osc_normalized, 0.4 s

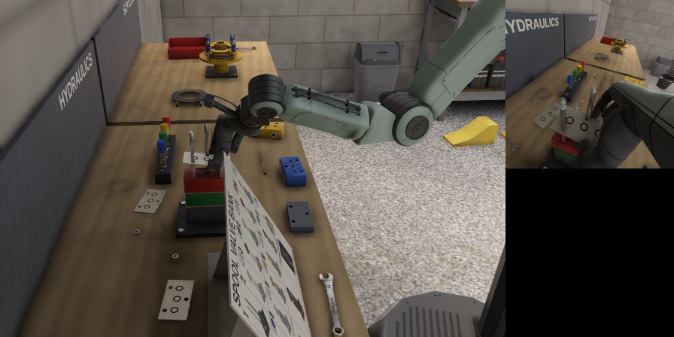R 727 250 171, 39 16 -91, 30 -95 -4, 28, tips 22 24 133, 21 89 133, 8 54 75, -14 52 67. Base. Camera 392 1202 733, 21 -84 -50, -97 -24 1

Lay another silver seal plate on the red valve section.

[0.000, 0.000, -0.161, 0.000, 0.000, 0.000, 0.77, 0.000, 0.000, 0.000, 0.000, 0.000, 0.000, 0.000, 0.000, 0.000, 0.000, 0.000, 0.000, 0.000, 0.000, 0.000]
